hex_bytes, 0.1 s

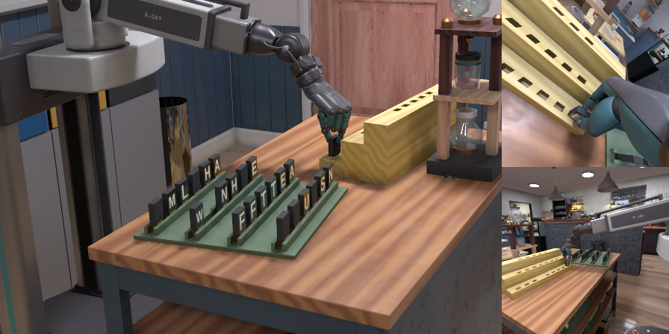R 167 586 1861, -5 100 4, 81 6 -58, 0, tips 15 35 122, 16 61 122, 7 33 71, -8 28 65, -17 31 57. Camera 664, -2 33 94, 100 5 0

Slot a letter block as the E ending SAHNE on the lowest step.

800800800800800800FFF80080080080080E801800800800800800800800800800
